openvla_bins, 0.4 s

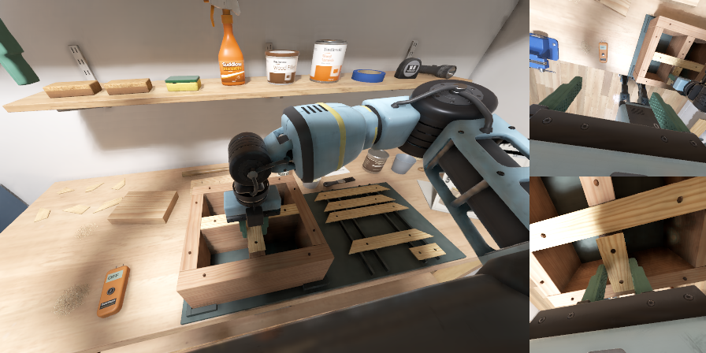R -26 131 430, 0 77 63, 98 -12 14, 36. L -336 -111 192, 0 76 65, 98 -13 15, 110. Base. Head -12 40. Camera 563, 0 -77 -64

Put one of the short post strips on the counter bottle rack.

128 138 136 128 127 129 61 128 128 128 128 128 128 255 128 128 128 128 128
